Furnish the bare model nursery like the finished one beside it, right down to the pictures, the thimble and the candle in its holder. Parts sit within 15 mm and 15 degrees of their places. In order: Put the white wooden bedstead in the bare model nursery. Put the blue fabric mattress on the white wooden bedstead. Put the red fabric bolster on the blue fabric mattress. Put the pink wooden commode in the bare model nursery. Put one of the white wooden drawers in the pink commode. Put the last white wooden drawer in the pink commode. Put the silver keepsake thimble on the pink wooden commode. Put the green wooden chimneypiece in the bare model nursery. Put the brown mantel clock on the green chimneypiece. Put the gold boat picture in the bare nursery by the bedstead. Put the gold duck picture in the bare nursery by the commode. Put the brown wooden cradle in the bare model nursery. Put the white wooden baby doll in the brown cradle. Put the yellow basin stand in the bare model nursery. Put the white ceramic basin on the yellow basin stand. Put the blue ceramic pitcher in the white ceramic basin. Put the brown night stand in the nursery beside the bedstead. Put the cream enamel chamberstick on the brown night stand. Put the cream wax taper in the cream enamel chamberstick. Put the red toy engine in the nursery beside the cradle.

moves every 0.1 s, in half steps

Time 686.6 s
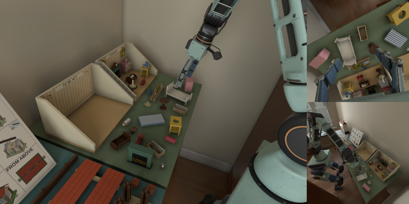C536 R546605442483598509447499415094e556490361

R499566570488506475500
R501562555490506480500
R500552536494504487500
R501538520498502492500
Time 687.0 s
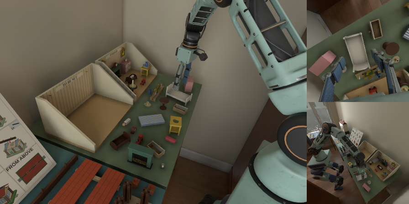C536 R546618454499600500444499417078e546508376

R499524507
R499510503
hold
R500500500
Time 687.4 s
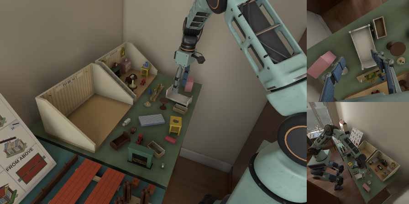C536 R546622455500600500444500417078e545510378

hold
R500498500
R499488498e496496493
R498476496501498502500e498486487
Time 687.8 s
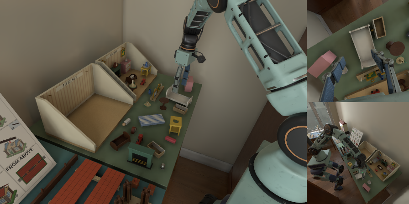C536 R546621455500600500444500417078e545510377

R496472484503496505500e506470477
R495476471504494507500
R493496468506492508500
R493516472505494506500
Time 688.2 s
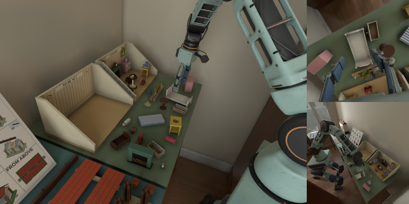C536 R544617449494600504448501415078e547503372

R496526484502496504500
R497522495501498502500
R500514500
hold
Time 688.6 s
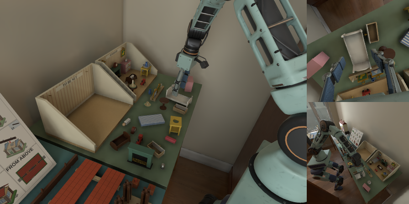C536 R544621448493600505449501414078e547502372

hold
R500506500
R500516500
R498530501
R498540501
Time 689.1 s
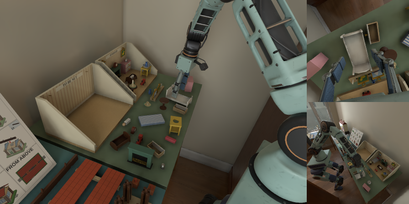C536 R544623448493600505449500414078e547504373

R498538501501498502500
R500532500
R500522500500500500500
R500514500
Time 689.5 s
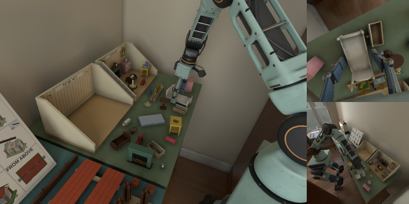C536 R544631448492600505449500414078e547507376

R500506500
R500502500
hold
R500500500500500500478
hold
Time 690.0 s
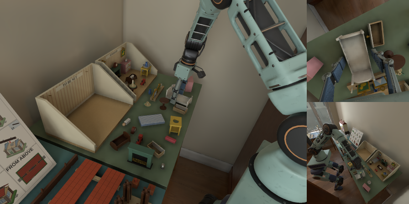C536 R543633448493600505449500414077e546508377

hold
hold
hold
hold
R500500500500500500496
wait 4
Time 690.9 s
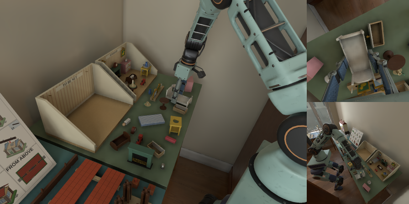C536 R544633448493600505449500414059e546508377

R498488501
R495472498
R481452489
R462438478500498500500e486468458
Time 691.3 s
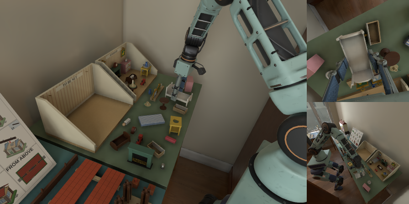C536 R542627447492600505449500414059e546504374

R445432469e480468447
R432436462499496498500e480470447
R422444456e480474447
R415454455500496500500e480478450
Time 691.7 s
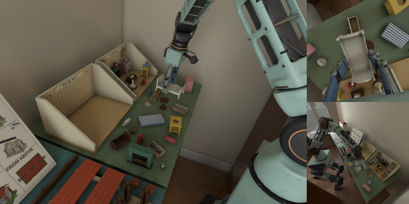C536 R528613439493600505451501413059e542497362

R412464452498496501500e478486455
R412470452498496501500e478490460
R412478452500496500500e477496462
R409484452500496500500e475500463
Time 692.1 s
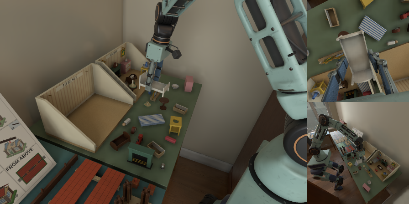C536 R511607430493600504454500411059e537495352

R407492448500494500500e472504467
R407498448e471508470
R407502448499496503500e469514473
R408506450499494503500
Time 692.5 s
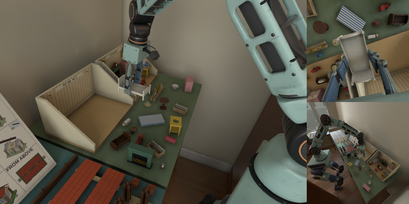C536 R488605417492600504457500410059e531497345

R408512450
R410514449500496500500
R411518451500496500500
R411522451501496502500
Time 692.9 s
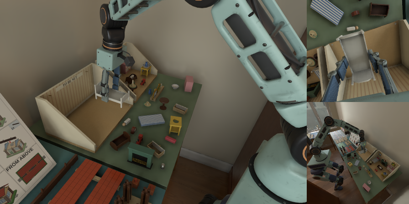C536 R467608406493600504460500408059e522503341

R411526451501496502500
R411526451499496503500
R414530453498496501500e459550485
R418534456500496500500
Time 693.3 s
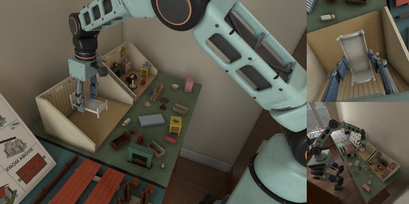C536 R448614396492600503463500407059e514513338

R429536460
R447534470501498502500
R467528483
R482520491
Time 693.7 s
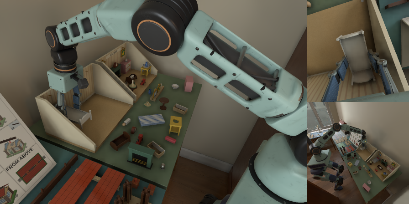C536 R436621389493600504464501407059e507523336

R494510496
hold
R503500501
hold
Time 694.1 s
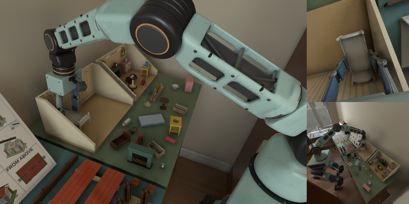C536 R435623388492600504464500407059e507523336

hold
R500504500
R500510500
R501518497
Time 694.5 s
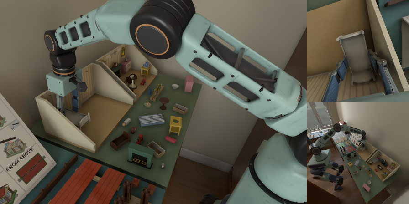C536 R435624388492600504464500407059e507524336

R501522497
R501522497
R500518500
R500512500
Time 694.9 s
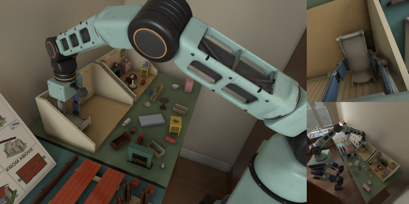C536 R436628388492600504464501407059e506526336

R500508500501498502510
R500506500501498502508
hold
hold
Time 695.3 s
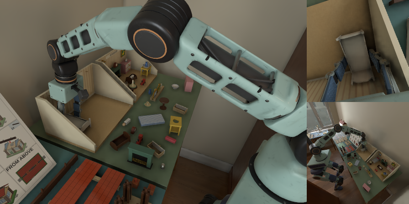C536 R436629388491600504465501406067e506526336

hold
hold
R500486500
R502470499
R507452501
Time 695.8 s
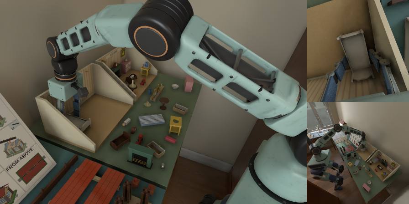C536 R436626388491600504465501406067e507524336

R518444505499496498500
R544446512499490498500
R572458518501486497500e535442494
R592470523500482496500e543438497
